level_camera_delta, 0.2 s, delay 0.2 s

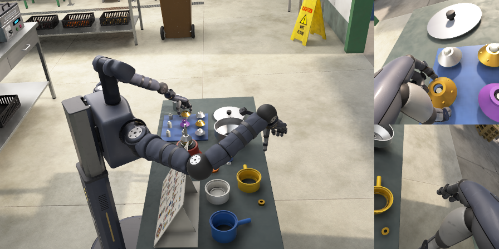R 272 972 1300, -1 100 0, 51 0 86, 96, tips 15 -12 123, 21 106 124, 4 106 125, -13 107 122, -28 104 102. L -108 1300 2078, 13 97 -22, -88 1 -47, 37, tips 15 -12 125, 16 -83 125, 6 -44 70, -10 -40 62, -21 -39 56. Base. Camera 1336, -4 55 83, 100 7 0

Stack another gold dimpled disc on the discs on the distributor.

R500500500t500500500i500500500r500500500 L500487496500500500485t500496500i500504500m500500498r500499499l500499499 B500500500
